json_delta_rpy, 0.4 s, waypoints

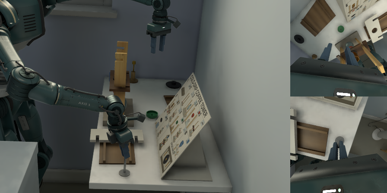R 555 -301 88, 21 15 -97, 58 -82 0, 7. L 612 192 331, -1 1 -100, -62 -78 0, 43. Base. Camera 709 -1516 890, -7 90 -42, 99 11 6

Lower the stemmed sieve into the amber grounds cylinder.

{"right": {"position": {"x": 0.3, "y": 0.4, "z": 17.0}, "grip": 0.00}, "left": {"position": {"x": 0.0, "y": -0.1, "z": 0.0}}}
